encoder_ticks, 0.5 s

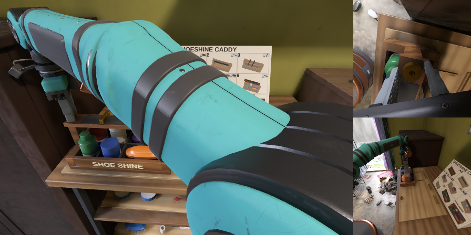R joints -68 30 58 0 92 114, 392 824 966, 0 0 -100, 72 70 0, 41. Camera 98 366 1245, 77 32 -55, 38 -92 -1
1273,2392,2706,2047,3093,3344,41

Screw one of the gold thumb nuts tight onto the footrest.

1273,2389,2710,2048,3087,2529,41
